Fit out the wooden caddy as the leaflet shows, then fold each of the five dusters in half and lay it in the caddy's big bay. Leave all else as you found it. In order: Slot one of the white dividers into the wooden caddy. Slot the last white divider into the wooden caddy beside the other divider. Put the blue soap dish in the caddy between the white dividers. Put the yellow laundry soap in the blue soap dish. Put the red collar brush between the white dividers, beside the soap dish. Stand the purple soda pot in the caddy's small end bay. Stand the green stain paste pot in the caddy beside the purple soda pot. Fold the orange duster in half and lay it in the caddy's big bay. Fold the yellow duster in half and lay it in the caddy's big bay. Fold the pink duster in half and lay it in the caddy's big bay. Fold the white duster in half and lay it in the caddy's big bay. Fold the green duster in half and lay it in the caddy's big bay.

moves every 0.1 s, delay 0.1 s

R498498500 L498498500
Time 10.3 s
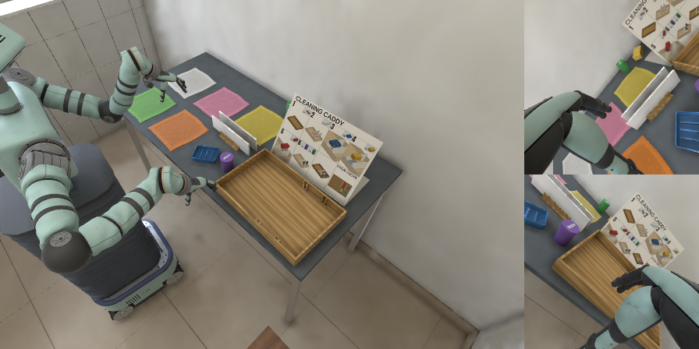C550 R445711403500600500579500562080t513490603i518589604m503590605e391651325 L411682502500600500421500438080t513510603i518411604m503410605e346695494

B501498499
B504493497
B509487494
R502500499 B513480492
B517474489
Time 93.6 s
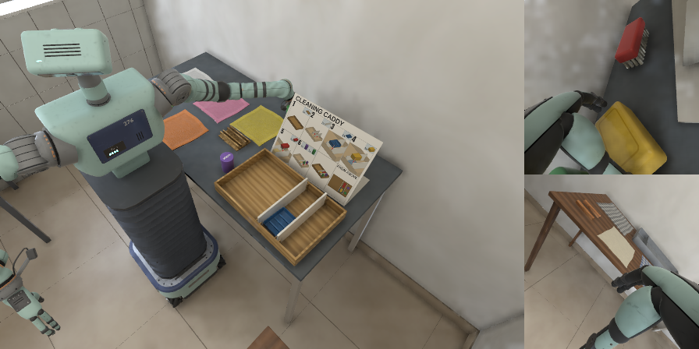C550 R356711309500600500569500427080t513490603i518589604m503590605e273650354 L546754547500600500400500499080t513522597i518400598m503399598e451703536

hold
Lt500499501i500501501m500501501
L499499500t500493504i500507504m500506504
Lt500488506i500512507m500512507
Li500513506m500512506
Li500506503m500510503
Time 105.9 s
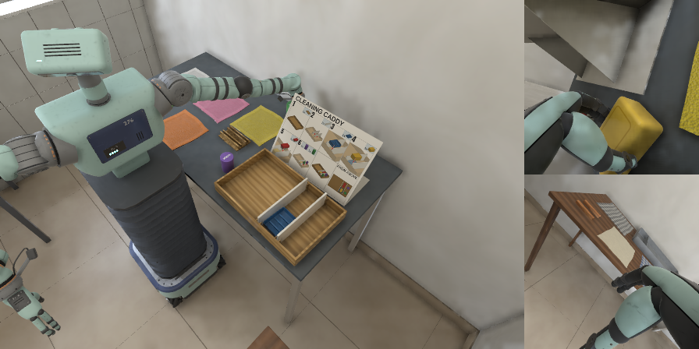C550 R356711309500600500569500427080t513490603i518589604m503590605e273650354 L550754543522597510461500592050t512492605i517429605m503429605e476689524

L500491499
L499489499
L498487499
L497486499
L496486498
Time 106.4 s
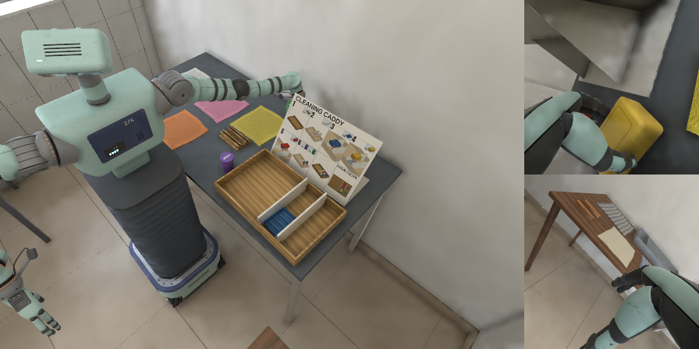C550 R356711309500600500569500427080t513490603i518589604m503590605e273650354 L550750542522597510461500592050t513492605i517429605m503429605e471694527

L497488498
L498490499
L498494499
hold
hold
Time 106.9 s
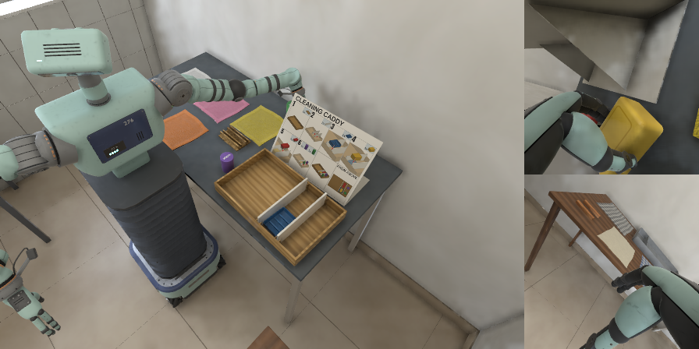C550 R356711309500600500569500427080t513490603i518589604m503590605e273650354 L549746542522597510461500592050t513492605i517429605m503429605e469696528

L495494501
L490490502e490509504
L484487503e484513507
L480485503e478512511
L477484503
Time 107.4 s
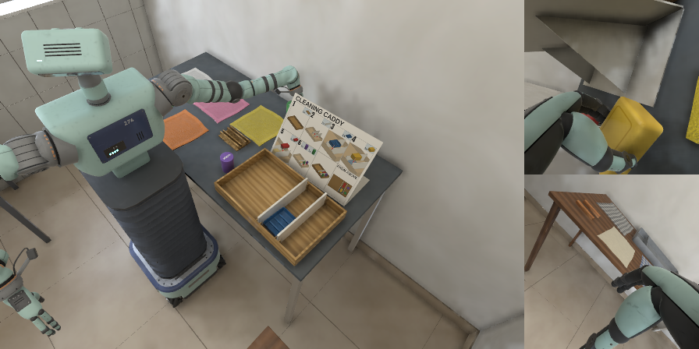C550 R356711309500600500569500427080t513490603i518589604m503590605e273650354 L544742543522597510461500592050t513492605i517429605m503429605e461701532

L475484503
L472485502499500501500
L469485501499499501500
L465487499499498501500
L460488498499497502500
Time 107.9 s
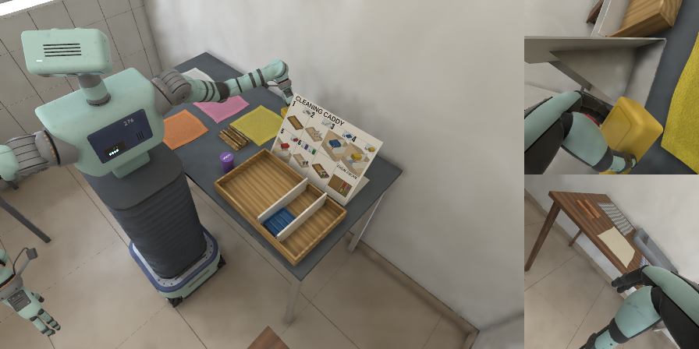C550 R356711309500600500569500427080t513490603i518589604m503590605e273650354 L529734544522597510459500591050t513492605i517429605m503429605e444705539

L458488496498497502500
L459488492498497502500
L462489485499496502500e462505503
L465490478498496502500
L469491470498496502500
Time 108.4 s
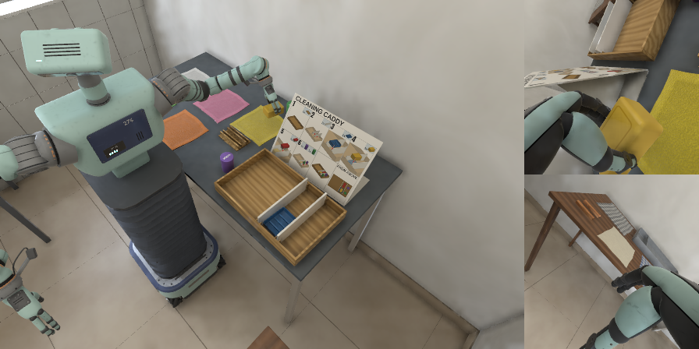C550 R355711309500600500569500427080t513490603i518589604m503590605e273650354 L507729539519598511453499588050t513492605i517429605m503429605e421708542

L474492463498496502500
L480493458498497502500e482506494
L486494456498497502500e491508493
L493494454499497501500e499507494
L499495453499497501500e507507494
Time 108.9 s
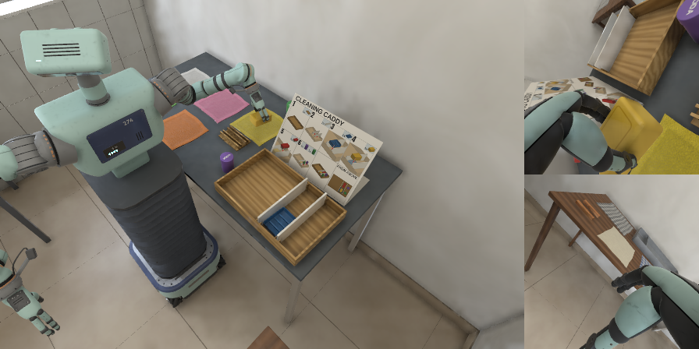C550 R355711309500600500569500427080t513490603i518589604m503590605e273650354 L495725518516598511446499584050t513492605i517429605m503429605e413711540

L505496453499497500500e516508493
L509496453499498500500e523508493
L512496455499498500500e528508491
L513496455500498499500e532508488
L514496455500498499500e535507487
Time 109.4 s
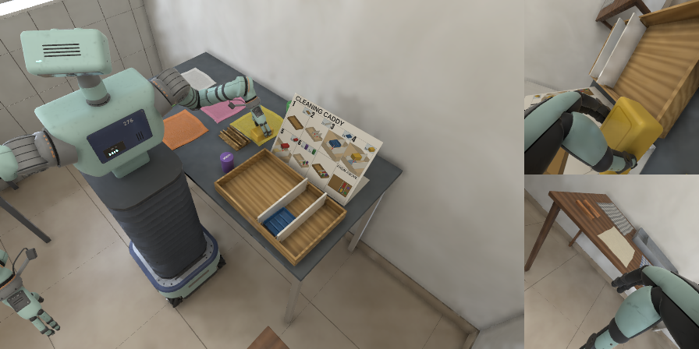C550 R355711309500600500569500427080t513490603i518589604m503590605e273650354 L499724492515598511442499581050t513492605i517429605m503429605e426716534

L514496456e536507484
L514496456499498499500e536506480
L514497456500497499500e535505477
L512497455500498499500e535504474
L511496455500498499500e534504471
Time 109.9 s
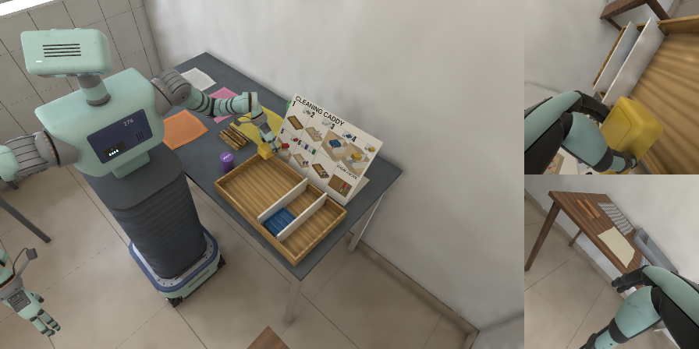C550 R355711309500600500569500427080t513490603i518589604m503590605e273650354 L506723467515598513438499578050t513492605i517429605m503429605e446719523

L511497455e531504468
L510497455500499499500e528503466
L508497456500498499500e524503464
L506498456
L505498456500499499500
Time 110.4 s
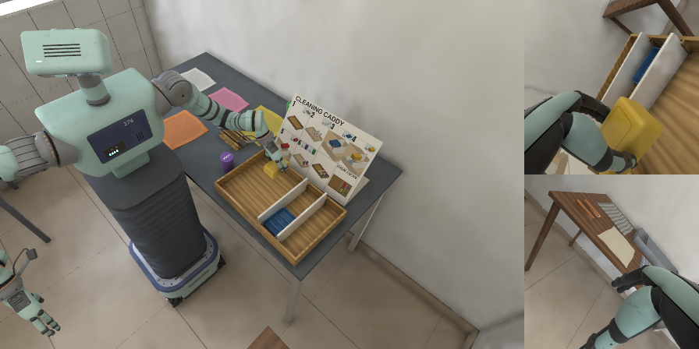C550 R356711308500600500569500427080t513490603i518589604m503590605e273650354 L512723441516598515435499576050t513492605i517429605m503429605e461720503

L504498457500499499500
L503499457500499499500t501470493m501510499
L503500456
L502499457500499499500
L501500460
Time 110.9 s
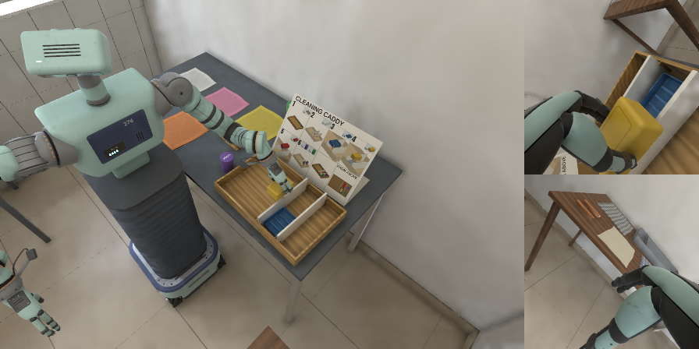C550 R356711308500600500569500427080t513490603i518589604m503590605e273650354 L514723416517597516433499574050t512492605i517429605m504429605e468719482

L501503466
L501506474499500499500
L501511485
L500516494500500500500
L500516499
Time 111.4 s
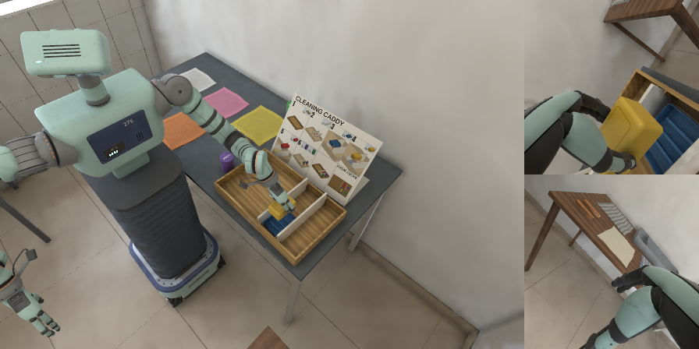C550 R355711308500600500569500427080t513490603i518589604m503590605e273650354 L515728402518597517432500574050t512492604i517430605m504429605e469718474

L500511501
L500505502
hold
hold
hold
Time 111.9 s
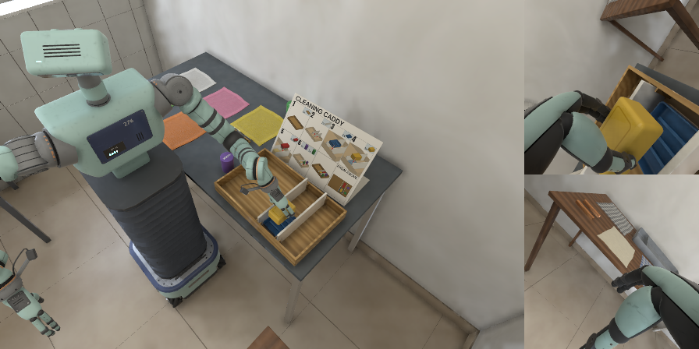C550 R355711308500600500569500427080t513490603i518589604m503590605e273650354 L515732401518597517432500574050t512492604i517430605m503429605e468718475

hold
hold
Lt503470493i500522496m499510498
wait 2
L500503502499499501500
L500507502498499501500
L500509502497499501500
L501511502498498502500t503471494i500521496m500509499
L501512502
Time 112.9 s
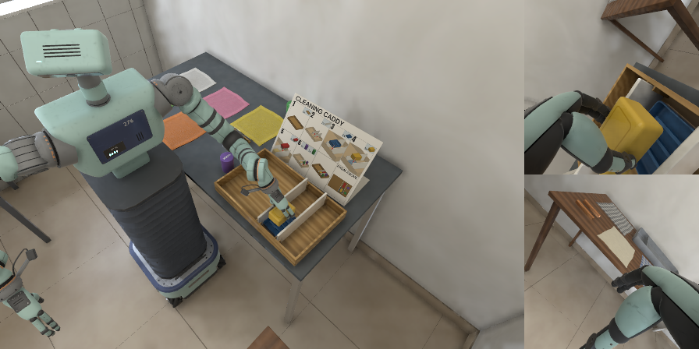C550 R355711308500600500569500427080t513490603i518589604m503590605e273650354 L515737402516598514431501572050t512492604i518430605m503429605e467720477

L500512501499500500500
L499512501
L499511502t503472495i499520497
L499510501
L500509501
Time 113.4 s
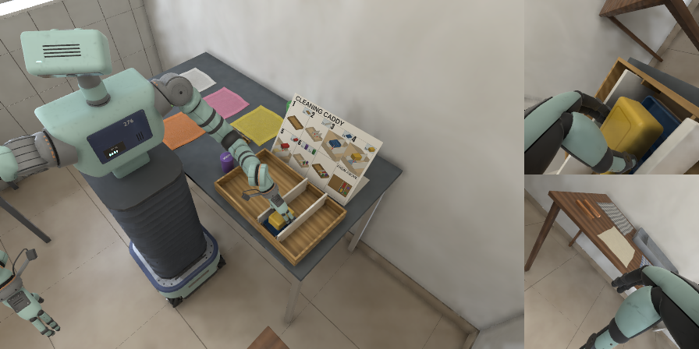C550 R355711308500600500569500427080t513490603i518589604m503590605e273650354 L515744402515598514431501572050t513492604i518430605m503429605e466721479

L500508500t501472495i500519497m501507499
L501507500
L501507500
L502508500
L502508499
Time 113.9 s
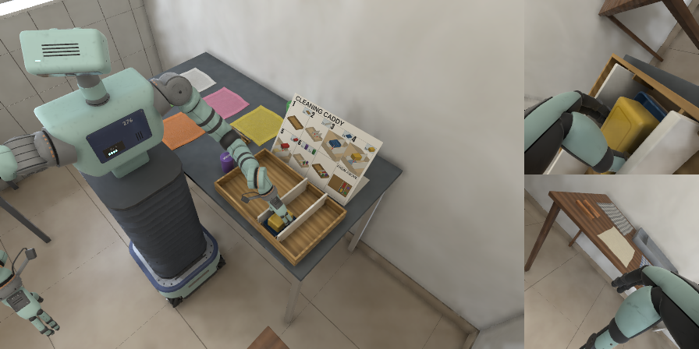C550 R355711309500600500569500427080t513490603i518589604m503590605e273650354 L515748402516598512431503572050t513493605i518430605m503430606e465722480

L502509499
hold
L503507499
Lt502473495m501508497
hold
